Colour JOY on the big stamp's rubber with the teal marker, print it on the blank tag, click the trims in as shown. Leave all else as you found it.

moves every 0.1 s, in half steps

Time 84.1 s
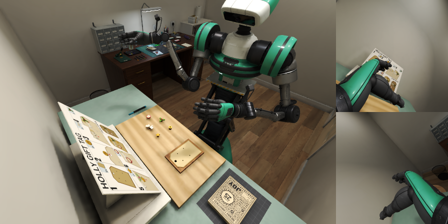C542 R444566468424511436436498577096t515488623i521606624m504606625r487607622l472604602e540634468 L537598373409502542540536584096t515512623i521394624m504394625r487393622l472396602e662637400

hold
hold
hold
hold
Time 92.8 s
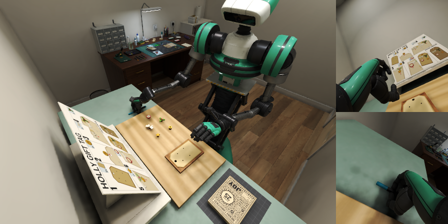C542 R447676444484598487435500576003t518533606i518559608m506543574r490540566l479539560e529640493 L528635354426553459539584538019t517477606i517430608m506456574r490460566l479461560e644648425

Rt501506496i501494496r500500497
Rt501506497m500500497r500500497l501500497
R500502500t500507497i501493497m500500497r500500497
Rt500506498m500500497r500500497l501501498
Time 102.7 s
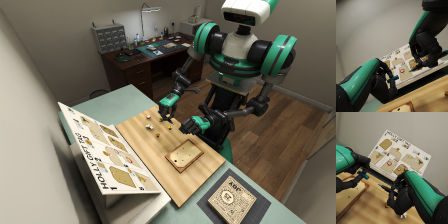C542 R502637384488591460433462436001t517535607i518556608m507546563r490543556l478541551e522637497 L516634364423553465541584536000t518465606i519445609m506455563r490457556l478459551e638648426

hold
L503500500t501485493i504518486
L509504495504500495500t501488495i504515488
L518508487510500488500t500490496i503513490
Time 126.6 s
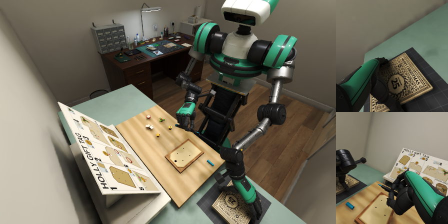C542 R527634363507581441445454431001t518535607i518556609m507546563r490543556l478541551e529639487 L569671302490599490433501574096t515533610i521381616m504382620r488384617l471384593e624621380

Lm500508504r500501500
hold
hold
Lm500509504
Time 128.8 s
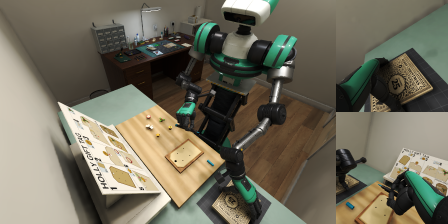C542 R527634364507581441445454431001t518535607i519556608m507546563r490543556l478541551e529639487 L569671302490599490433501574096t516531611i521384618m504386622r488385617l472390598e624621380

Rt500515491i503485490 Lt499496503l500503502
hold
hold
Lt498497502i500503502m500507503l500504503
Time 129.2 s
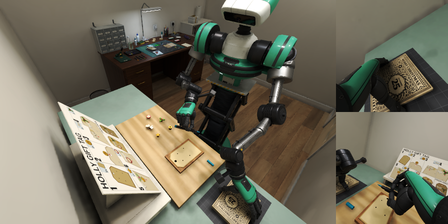C542 R527634364507581441445454431001t517535607i519556608m507546563r490543556l478541551e529639487 L570671302491599490433501574096t516528614i521385618m504387622r488385617l473390598e624621380

hold
hold
hold
L499508502t499500499i500504501
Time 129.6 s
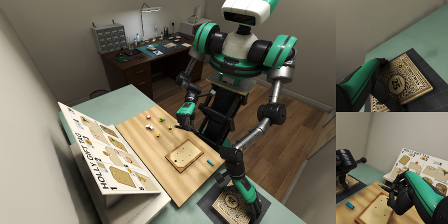C542 R527634364507581441445454431001t517535607i519556609m507546563r490543556l478541551e529639487 L569671302491599489433502574096t516527615i521385618m504387623r488385617l473390598e624621380

L499504502m500508501
Lt498500499
hold
Lt498502499m500508502
Ll500505503
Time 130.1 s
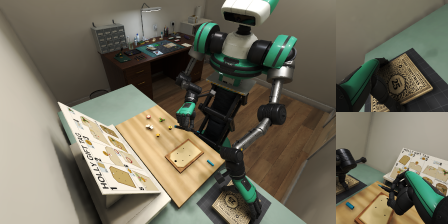C542 R527634363507581441445454431001t517535607i519556609m507546563r490543556l478541551e529639487 L569671302491599490433501574096t516525615i521385618m504387623r488385617l473390598e624621380

hold
hold
Rt502515492 Li501502501m500506501l499499500
hold
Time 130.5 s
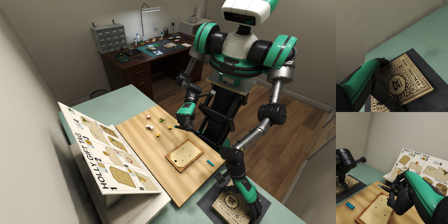C542 R527634363507581441445454431001t517535607i519556609m507546563r490543556l478541551e529639487 L570671302490599490433501574096t515528614i521386619m504388623r488385617l473391599e624621380

hold
L497502503i500503502m500507502l500499500
L497500503t499499501i500504502
Lt499497502i500506503m500509503r500501500l500502501
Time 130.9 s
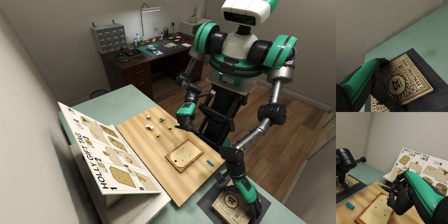C542 R527634363507581441445454431001t517535607i519556609m507546563r490543556l478541551e529639487 L569670302490599490433501574096t515528614i521386619m504388623r488385617l472389598e624621380

L499500502t500496502m500510502l499506504
Lt500495502i500507503m500511502
Lt498495502m500510502
Li500507503
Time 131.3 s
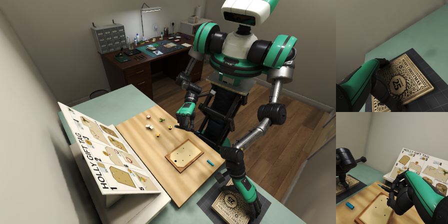C542 R527634364507581441445454431001t517535607i519556609m507546563r490543556l478541551e529639487 L569670302490599490433501574096t518525616i521387620m504389624r488386617l472392600e624621380

hold
hold
L500498500
L500494500t494497501i500509503m501511502l500503502
L500488500
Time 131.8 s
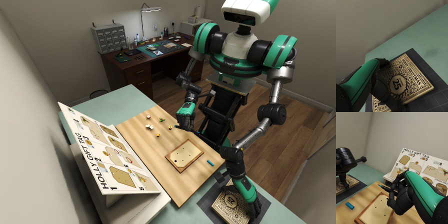C542 R527634363507581441445454431001t517535607i519556609m507546563r490543556l478541551e529639487 L569670302490599491433501574096t517524616i521387620m504389624r488386617l473393601e624621380

L500484500t494496501i500510503m501512502
L500480500
L500480500t497495502i500511504m500514502
L500486500
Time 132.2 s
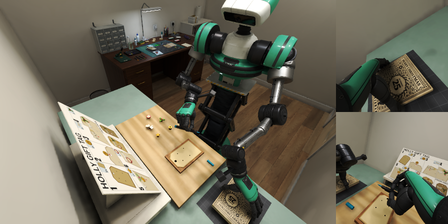C542 R527634363507581441445454431001t517535607i519556609m507546563r490543556l478541551e529639487 L569667302490599491433500574096t514523617i521387620m504388624r488386617l473396602e625621379

Rt503515491 L499490502t498494502i500513504m500515502
hold
Lt498492502i500514504m500516502
L502498501
Lt497491503i499516505m500517503r500501501
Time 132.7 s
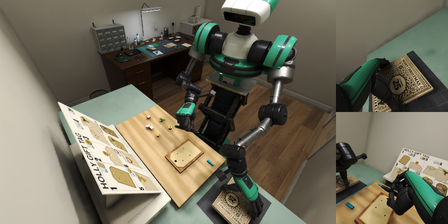C542 R527634363507581441445454431001t517535607i519556609m507546563r490543556l478541551e529639487 L569666302490599491433500574096t515523617i521387620m504388624r488386617l473396602e625620379

hold
Lt497490503i499517505m501518502
L500494500t498488504i500517505r500502501
L500480500
L500462500t498486504i499518505m500518502r500503501
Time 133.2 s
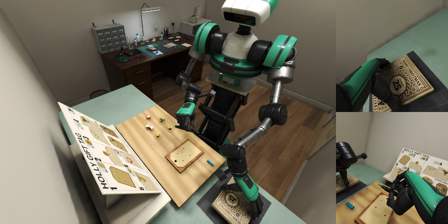C542 R527634363507581441445454431001t518535607i519556609m507546563r490543556l478541551e529639487 L569665302490599491433500574096t515524617i521388620m504389625r488388618l473396603e625620379

L500434503502500501500e507484485
L498412506502502504500t498484505i499519505m500519502e512480482
L489406517505510519500
L479416529511520534500t498483505i500521505r500503501l499498499
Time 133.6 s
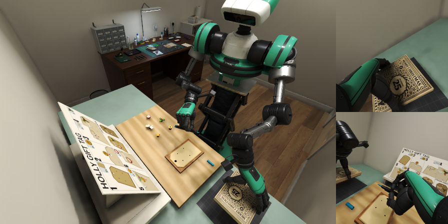C542 R527634363507581441445454431001t518535607i519556609m507546563r490543556l478541551e529639487 L569651303486599492434497575096t515524617i521388620m504389625r488388618l473396603e628618376

L476430537515526545500t498481506m501520502
L472438539517530549500
L472442539517530549500
L469444539517530549500i499521505r500503502l500502501
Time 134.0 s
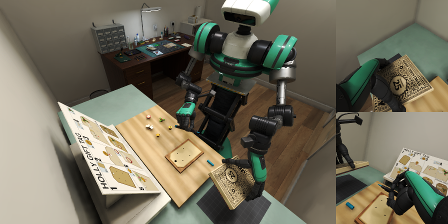C542 R527634363507581441445454431001t518535607i519556609m507546563r490543556l478541551e529639487 L562637311455589508455470584096t516524617i521389620m504390625r488389618l472394602e634622378

L469452539517528549500
L471462536516528551500r500505502
L474474533516528551500r500506502l500499499
L473486530517530549500
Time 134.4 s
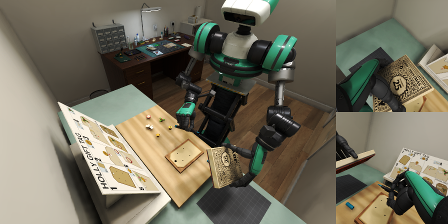C542 R527634363507581441445454431001t518535607i519556609m507546563r490543556l478541551e529639487 L554626321429562533493447584096t516525617i521389620m504390625r488389619l472396602e635627382

L476496527517528549500
L476506524517528549500
L476512524517528549500
L476516524517528549500
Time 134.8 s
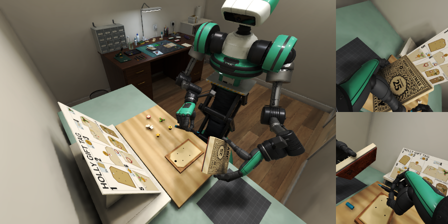C542 R527634363507581441445454431001t518535607i519556609m507546563r490543556l478541551e529639487 L548626327422528556532441574096t516525617i521389620m504390625r488389619l472395601e633631388

L476516524517528549500t497480506r501506502l500499500
L473516524517528549500e480498502
Rt503515491 L470514527515528548500e483490492
L467512532514526547500r501507502l500502502e482484488
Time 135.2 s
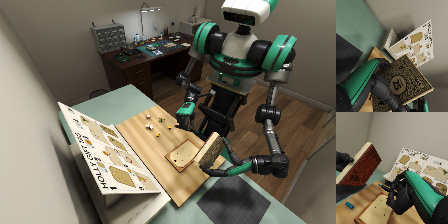C542 R527634363507581441445454431001t518535607i519556609m507546563r490543556l478541551e529639487 L543628333432492573566450556096t515525617i521389620m504390625r488389619l472394601e628631388

L462502541512518536500e483492499
L460494547508512522500e492504509
L467488545e504512511
L478490534e514512508
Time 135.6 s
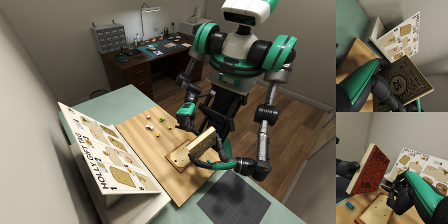C542 R527634363507581441445454431001t518535607i519556609m507546563r490543556l478541551e529639487 L535627343443476579580461546096t515525617i521389620m504390625r488390619l472396602e626631389

L489492517e512506504
hold
hold
hold
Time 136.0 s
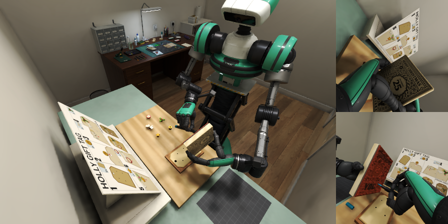C542 R527634363507581441445454431001t518535607i519556609m507546563r490543556l478541551e529639487 L534627345443476578580461546096t515525617i521389620m504390625r488390619l472396602e627631390

hold
L500498503m500519502r500508503
hold
R500504497
R500512490e493496497 Lt498480506m501519502r501510503l500499499
R503520484e487490494
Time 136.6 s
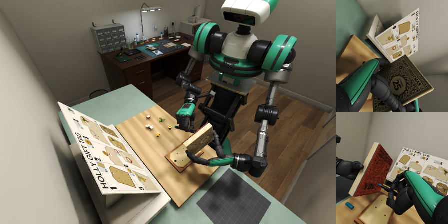C542 R527635362507581441445454431001t519535607i519556609m507546563r490543556l478541551e529639487 L534627345443476578580461546096t515525617i520389620m503390625r487390620l472396602e627632390

R501524483e488490493
R501522483
R503518484
R506510487
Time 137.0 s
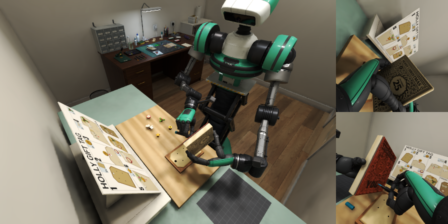C542 R527640358507581441445454431001t519535607i519556609m507546563r490543556l478541551e528637485 L534627345443476578580461546096t516525617i520389621m503390625r487390620l472395601e627631390

R505504491e493494492
R504500495e488494496
hold
hold
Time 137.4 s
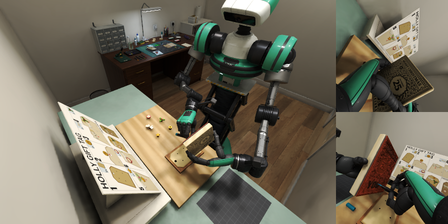C542 R528641357507581441445454431001t519535607i519556608m507546563r490543556l478541551e527637484 L534627345443476578580461546096t516525617i520389621m503390625r488390620l472395601e627632390

hold
hold
Lt496480506r501510503
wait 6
R498498499
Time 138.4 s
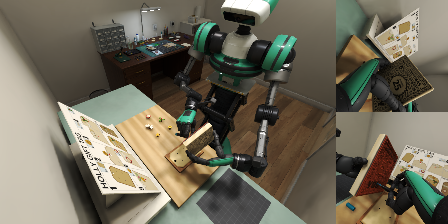C542 R528640357507581441445454431001t519535607i519556608m507546563r490543556l478541551e527637484 L534627345443476579580461546096t516525617i520389621m503390625r488390620l472395601e627632390

R497496497
R503492503
R512490507t503519489i503483487
R517490511t503517490i503484488r500500499 L500496503
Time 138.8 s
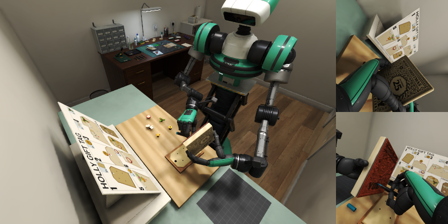C542 R529639358507581441445454431001t519535607i519556608m507546563r490543556l478541551e527637484 L534627345443476579580461546096t516525617i520389621m503390625r488390620l472395601e627632390

R518490512t503516491i503486490 Lt496480506r501511503l500499499
R520490511t503519489i504483488
R520488511t503522486i505481486
R520488511t503525483i505479483
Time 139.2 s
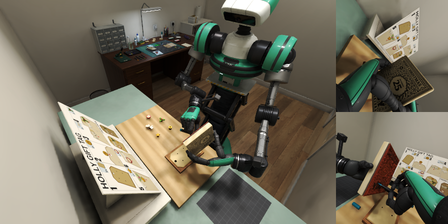C542 R533637360507581441445454431001t519535607i519556608m507546563r490543556l478541551e528638485 L534626345443476579580461546096t516525617i520390621m503390625r488390620l472394600e628632390

R520492511t504527480i506477481
R512498507
R503502503t503524484i505480485m500500498r499501499l500501499
R494506498t502520487i504484488
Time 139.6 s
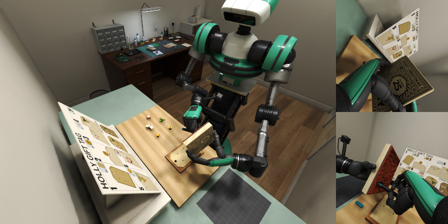C542 R535637361507581441445454431001t520535608i519555608m507546562r490543555l478542550e529638485 L534626345443476579580461546096t515525617i520390621m503390625r488390620l472394600e627632390

R486510492t502516490i503487491m500500499
R482510491
R482508491t502518489i503485490m500500501
R482508491t502521486i504483488r500500501
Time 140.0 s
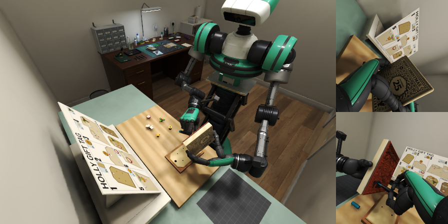C542 R531639359507581441445454431001t520535607i519556608m507546562r489544555l477542550e528638485 L534626345443476579580461546096t515525617i520390621m503390625r488390620l472394600e627632390

R483508489t502517490i503486491
R483510489t502520488i503484489
R485508490t501517490i503487492
R491506495t502520487i504484489
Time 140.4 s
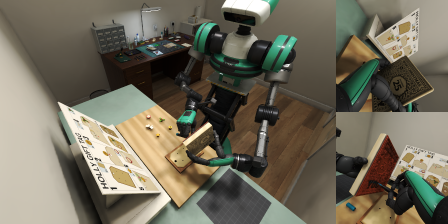C542 R527641357507581441445454430001t519535607i519556608m507546562r490544556l477542550e528637484 L534626345443476579580461546096t515525617i520389621m503390625r488390620l472394600e628632390

R499504502t502523485i504481487l501500501
R508500506t503525482i505479484m500500501
R515494510
R520490511t502521486i504483488m500500499r500500499l500500499
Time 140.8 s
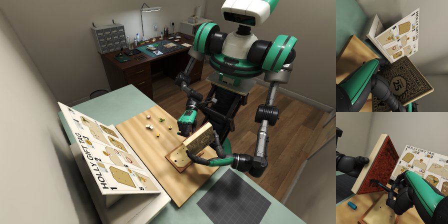C542 R529640358507581441445454431001t519535607i519556608m507546563r490544556l478542551e528637484 L534626345443476579580461546096t515525617i520390621m503390625r488390620l472394600e628632390

R520490511t501518489i503485491e499500504
R518490509t502521486i504483488
R517488511 Lm502519502r500510503l500501501
R520490511t501517489i503487491
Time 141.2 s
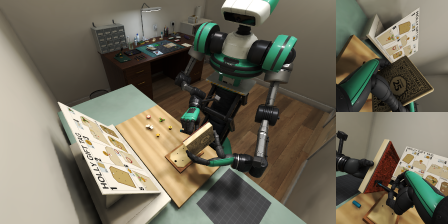C542 R533638360507581441445454431001t519535607i519556608m507546561r490543555l478542550e528638485 L534626345443476579580461546096t515525617i520390621m503390625r488390620l472394601e628631390

R518490509m500500501l501500501
R511494506t501518488i503485490 Li500521505m502519502r500511503l499499500
Rt502521486i504483488
Ll500501500
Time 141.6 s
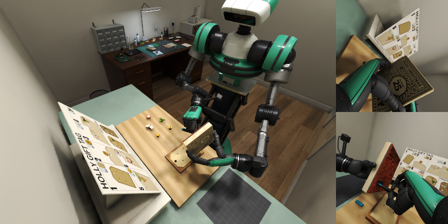C542 R535638361507581441445454431001t519535607i519556608m507546562r490544555l478542550e529638486 L534626345443476579580461546096t515525617i521390621m504391625r488390620l471393601e628631390

Rt501517489i503486491 Lr500510503l501502501
Ri503487492 Ll500499500
hold
Lr500511503l500502501
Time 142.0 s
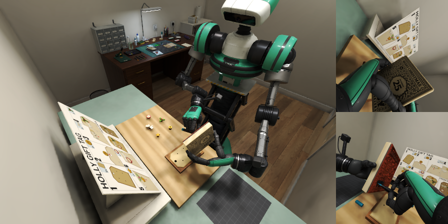C542 R535638361507581441445454431001t519535607i519556608m507546562r490544555l478542550e529638486 L534626345443476579580461546096t515525617i521390621m504391625r488390621l472394601e627631390

Ll500504502
Ll499501501
R503502503t501518488i503485490 Ll499498499
R505506504i503485491
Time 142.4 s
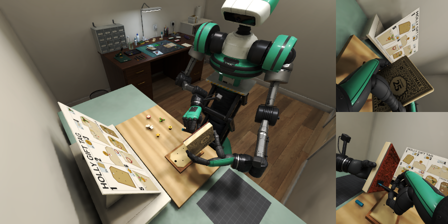C542 R535638361507581441445454431001t519535607i519556608m507546562r490544555l478542550e529638486 L534626345443476579580461546096t515526617i521390621m504391625r488391621l472395602e627631390

R497508500t501517490i503487492 Lt497480506l499500500
R488508496
R483508492
R485508490
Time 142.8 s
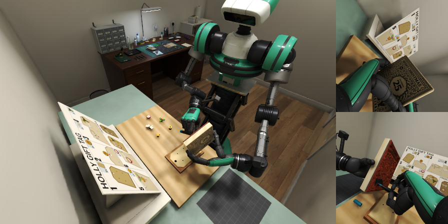C542 R533640360507581441445454431001t519535607i518556608m507546562r490544555l478542550e529638486 L534626345443476579580461546096t515526617i521390621m504391625r488391621l472395602e627631390

R485508490
R486506492
R486506492
R483508492
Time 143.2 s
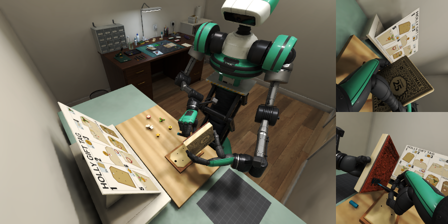C542 R530641359507581441445454431001t519535607i518556608m507546562r490544555l478542550e528637485 L534626345443476579580461546096t515526617i521390621m504391625r488391621l472395602e627631390

R483508492
R486508492
R493506497
R500504500
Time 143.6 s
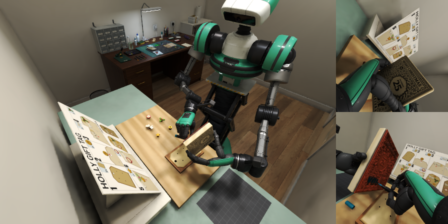C542 R527643357507581441445454430001t519535607i518556608m507546562r490544555l478542550e527637484 L534626345443476579580461546096t515526617i521390621m504391625r488391621l472395602e628631390

R508498506 Li500520505l499502501
R514494508
R518492509t501518488i503485490
R518492509t501516489i503486491
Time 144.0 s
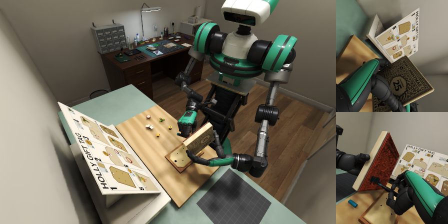C542 R530642359507581441445454431001t519535607i519556608m507546562r490544555l478542550e528638485 L534626345443476579580461546096t515526617i521390621m504391625r488391621l471396602e628631390

R518490509
R515490510
R515490510
R517492511
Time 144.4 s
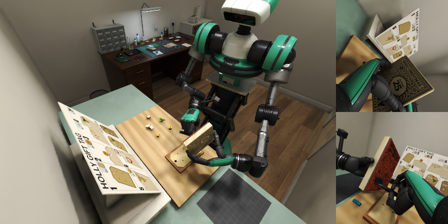C542 R532641360507581441445454431001t519535607i519556608m507546562r490544555l478542550e530639486 L534626345443476579580461546096t515526617i521390621m504391625r488391621l471396602e628631390

R518492509
R515492510
R511496506
R505502504
